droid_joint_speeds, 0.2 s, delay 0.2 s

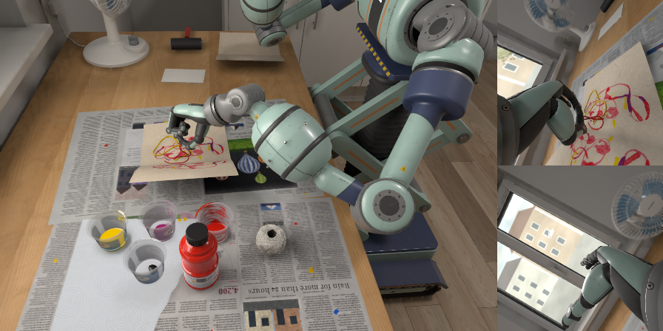R joints 50 12 -39 124 -7 -66 132, 572 21 1134, 54 82 17, 83 -55 5, 96, tips 15 -12 123, 21 106 124, 4 106 125, -13 107 122. L joints 35 45 -34 115 39 -62 -10, 594 214 796, 45 18 -88, -64 75 -18, 0, tips 19 -40 107, 21 -50 108, 6 -45 63, -10 -44 55. Torso joints 258. Camera 506 858 1358, -8 -71 -70, -100 8 3

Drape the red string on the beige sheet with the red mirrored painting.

[0.00, 0.00, 0.00, 0.00, 0.00, 0.00, 0.00, 0.00, 0.000, 0.000, 0.000, 0.000, 0.000, 0.000, 0.000, 0.000, 0.000, 0.000, 0.000, 0.000, -0.11, 0.00, -0.02, 0.01, -0.09, 0.09, 0.02, 1.00, 0.000, 0.000, 0.000, 0.000, 0.000, 0.000, 0.000, 0.000, 0.000, 0.000, 0.000, 0.000, 0.000]
